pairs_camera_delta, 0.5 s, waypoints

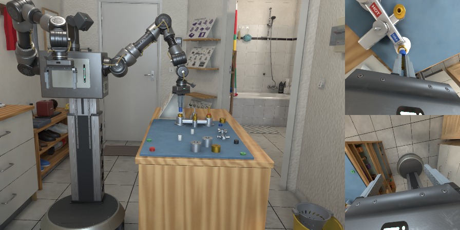R -510 -133 1255, -3 98 21, -100 -2 -4, 110. L 51 -61 1702, -3 98 21, -74 12 -66, 7. Base. Camera 1292, 3 -98 -21

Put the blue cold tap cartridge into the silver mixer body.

L: position x=-1 y=+11 z=+3 rotation rx=+0.0 ry=+0.0 rz=-0.1 grip=-7 | base forward=+0 left=+0 turn_left=+0.0
